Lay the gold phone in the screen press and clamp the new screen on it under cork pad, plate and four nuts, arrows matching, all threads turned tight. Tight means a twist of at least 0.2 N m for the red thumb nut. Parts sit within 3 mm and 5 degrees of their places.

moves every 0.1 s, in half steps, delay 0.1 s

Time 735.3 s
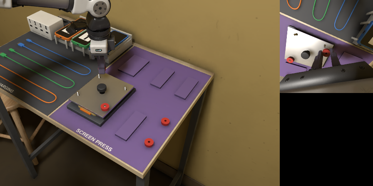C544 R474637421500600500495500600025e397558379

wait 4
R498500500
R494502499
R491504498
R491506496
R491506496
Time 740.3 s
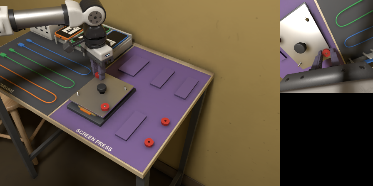C544 R471643421500600500439500579025e389583382

R502502498500508500500
hold
hold
hold
hold
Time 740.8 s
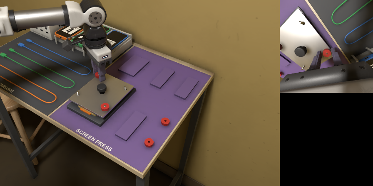C544 R471644421500600500445500583033e389583382

hold
R500500500500450500500
R500500500500400500500
R500500500500376500500
R500500500500374500500
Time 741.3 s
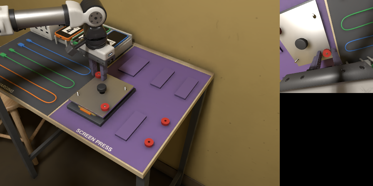C544 R471644420500600500414500552033e389582382

R500500500502372500500e500496500
R500500500502372500500
R500500500500374498500
R498500502500374498500
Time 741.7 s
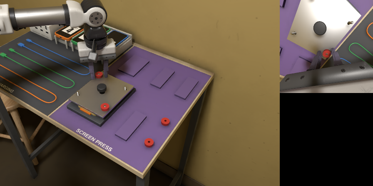C544 R471644420500600500406500465033e389581382

R498500500500374500500
R500500500502372500500
R502498500502372500500
R500498500502374498500
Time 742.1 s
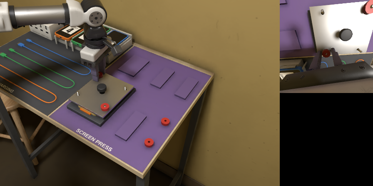C544 R471644421500600500469500405033e390579382

R500500500500374498500
R498500500500372498500
R500500500500372500500
R500500500500374500500
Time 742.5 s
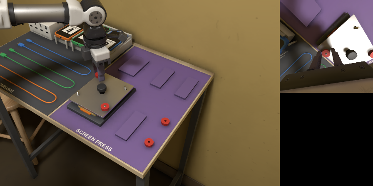C544 R471643421500600500555500417033e390575382

R500500500500374500500
R500500500502374500500
R500500500502374500500
R500500500502372500500
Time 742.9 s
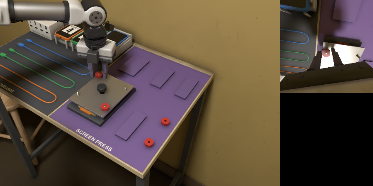C544 R471644421500600500600500491033e391571381

R500498500500372498500
R500500500500374498500
R500500500500374500500
R500500500500374500500
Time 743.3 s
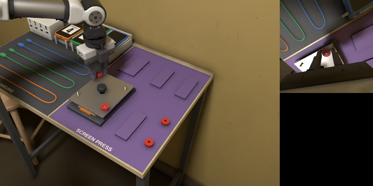C544 R471644421500600500569500572033e392567380

R500498500502372500500
R500500500502380500486
R500500500500422500500
R500500500500466500500
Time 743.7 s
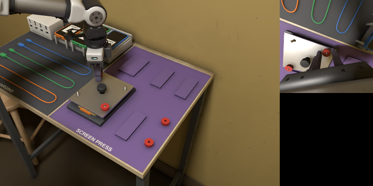C544 R471644421500600500491500600033e394561379

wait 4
R500500500500500500490
hold
hold
R500500500500550500500
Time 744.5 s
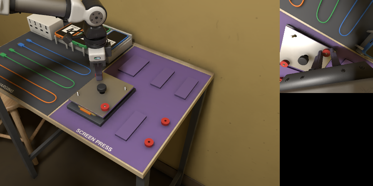C544 R471644421500600500484500599025e395560379

R500500500498600500500
R500500500498624500500
R500500500498626500500
R500500500498628500500
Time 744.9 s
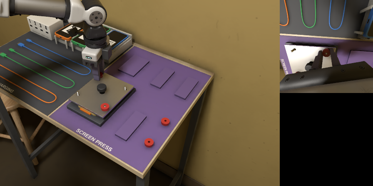C544 R471644421500600500538500592025e393563380

R502500500498628500500
R502500500500626502500e493530506
R502500500500626502500
R502500500498626500500
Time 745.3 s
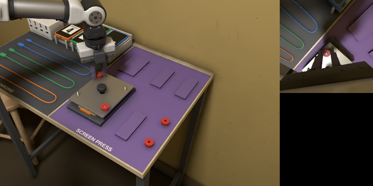C544 R471644421500600500596500528025e391569381

R502500500498628500500
R502500500498628502500
R502500500500628502500
R502500500500626500500
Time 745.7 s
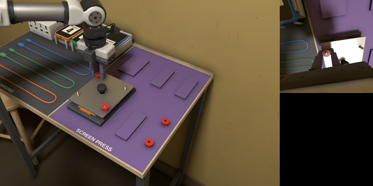C544 R471644421500600500581500442025e390573381

R502500500500626500500
R502500500500628500500
R502500500498628502500
R502500500498628502500
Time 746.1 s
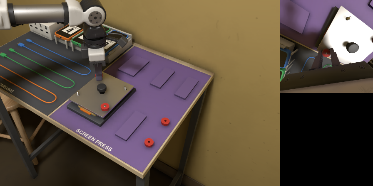C544 R471644421500600500505500400025e389577382

R502500498498626500500
R502500498498626500500
R502500498498628500500
R502500498498628500500e503520503
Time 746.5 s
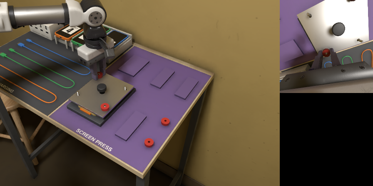C544 R471644421500600500425500434025e389579382

R502500498498628500500
R502500498498628502500
R502500498498628502500
R502500498498626502500
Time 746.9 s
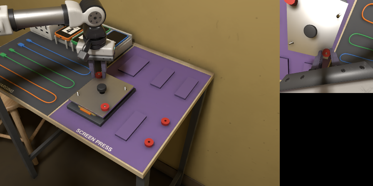C544 R471644421500600500402500518025e389582382

R502500498498618502510
R502500498500580502508
R502500498500536500500
hold
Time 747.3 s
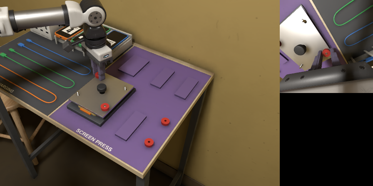C544 R471644421500600500442500581033e389584382

hold
hold
hold
hold
R500500500500450500500
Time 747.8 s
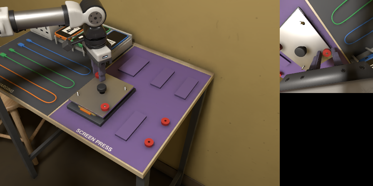C544 R471644421500600500445500584033e389584382

R500500500500400500500
R500500500500376500500
R500500500500374500500
R500498502500372500500
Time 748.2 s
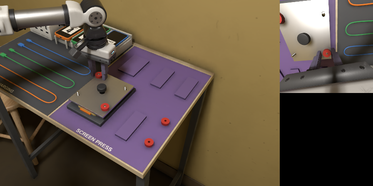C544 R471644420500600500405500532033e389582382

R500498502502372500500
R500500500502374500500
R500502498500374498500
R500500500500372498500e498496498
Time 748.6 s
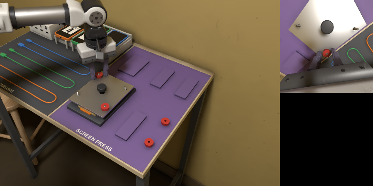C544 R471644421500600500416500446033e390580382

R498500500502372500500
R500500500502374500500
R500500500500374500500
R500500500500374498500
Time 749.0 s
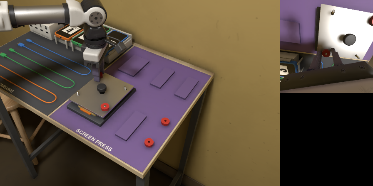C544 R471644421500600500491500400033e390578382

R500500500502372498500
R500498500502372500500
R500498500500374500500
R500500500500374500500
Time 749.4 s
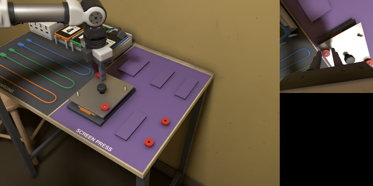C544 R471643420500600500572500431033e390574382

R500500500502374498500
R500500500502372498500
R500500500500372500500
R500500500500374500500
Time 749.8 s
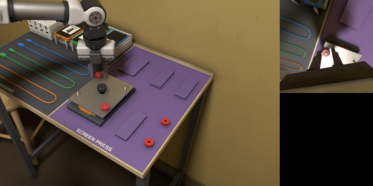C544 R471643421500600500599500514033e391570381

R500500500500374500500
R500498500502374498500
R500500500502372500500
R500500500500372500500
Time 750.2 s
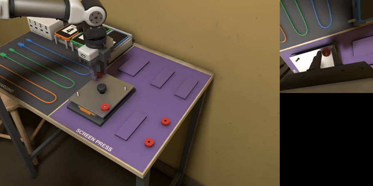C544 R471643421500600500551500586033e392565380

R500500500500382500485
R500500500500422498500
R500500500500466500500e498500500
R500500500500492500500
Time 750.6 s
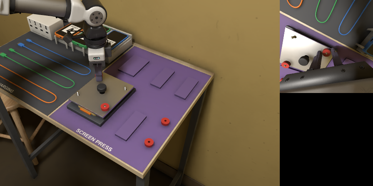C544 R471644421500600500485500599026e395560379

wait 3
R500500500500500500490
hold
hold
R500500500500550500500
R500500500500600500500
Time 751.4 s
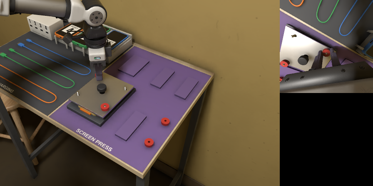C544 R471644421500600500484500599025e394561380

R500500500500624500500
R500500500498624502500
R500500500498626502500
R500500500498626500500
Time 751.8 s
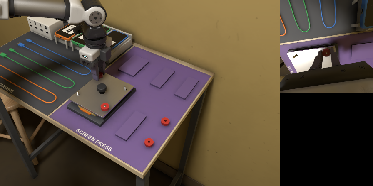C544 R471644421500600500557500582025e392566380

R500500500498626500500
R500500500500626500500
R500500500500626500500
R502500500500626502500e497526505
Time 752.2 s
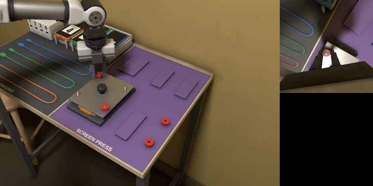C544 R471644421500600500600500507025e391570381

R502500500500626502500
R502500500498628502500
R502500500498628502500
R502500500500626500500
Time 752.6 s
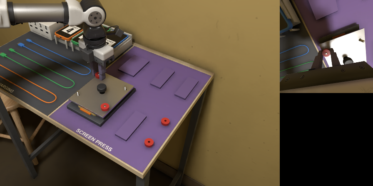C544 R471644421500600500568500426025e390575382

R502500500500626500500
R502500500500626500500
R502500500498626500500
R502500500498628500500
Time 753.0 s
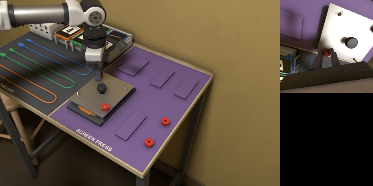C544 R470644421500600500485500401025e389578382

R502500498498628500500
R502500498498626500500
R502500498498626502500
R502500498498626502500
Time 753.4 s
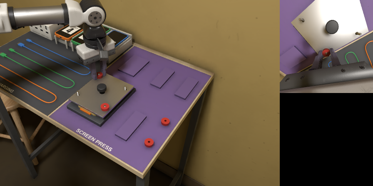C544 R471644421500600500413500450025e389580382

R502500498498626502500e500516502
R502500498498626502500
R502500498498628502500
R502500498498620502510
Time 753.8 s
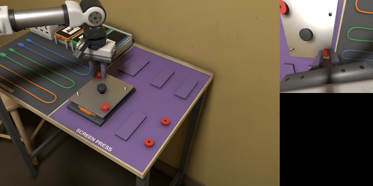C544 R471644421500600500407500536025e389583382

R502500498500580502508
R502500498500534500500
hold
hold
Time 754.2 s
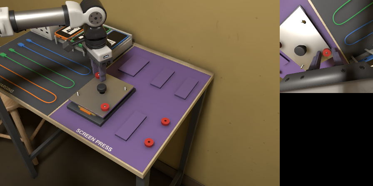C544 R471644421500600500442500582035e389584382

R500500500500500502500
hold
hold
R498500500
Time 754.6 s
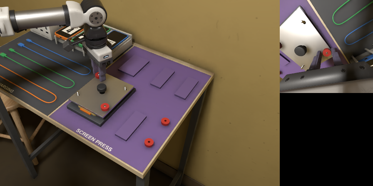C544 R471644421500600500443500582033e389584383

hold
hold
R503478497500480500504
R510458492500458498500
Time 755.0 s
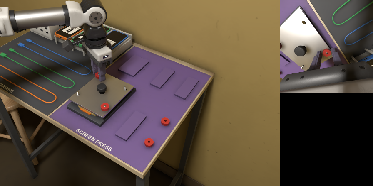C544 R471644421500600500442500582033e389584383

R533456474500432498500
R554470458500414500500
R572486445500396500500
R577496440500386500500
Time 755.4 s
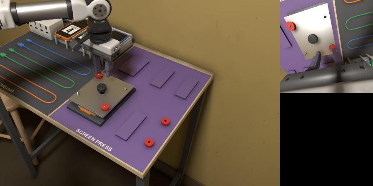C544 R477636416500600500413500550037e393578383

R579500438500382498500
R577500438500382498500
R575500441500382498500
R575500441500382498500
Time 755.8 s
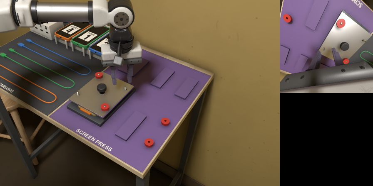C544 R492636403500600500404500471037e404574386

R575500441502382500500
R575498441500380500500
R577500438500380498500
R577502440502382498500
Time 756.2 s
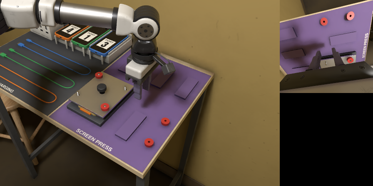C544 R508636391499600500457500410037e418569387

R572518443502392498500
R559532452500404498500
R535540472500430498500
R514538489500456498500
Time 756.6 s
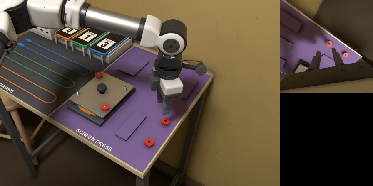C544 R522639379500600500532500405037e433567386

R502526498500478500500
R500514500500490500500
hold
R500500500
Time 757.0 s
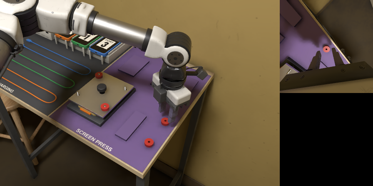C544 R524645378500600500552500414037e436568386

hold
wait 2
R498518498
R498536498
R498538498
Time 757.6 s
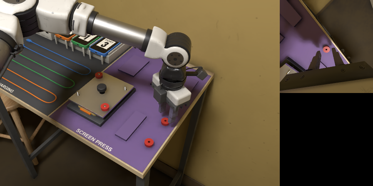C544 R524646378500600500552500414037e436569386

R500528500500500500481
R500516500
hold
R500502500
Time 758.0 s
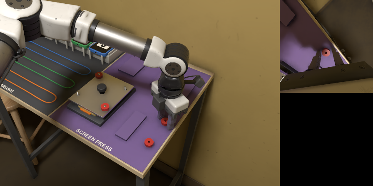C544 R524652378500600500552500414037e437572387

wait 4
R500500500500500500490
hold
hold
R500480500500490500500
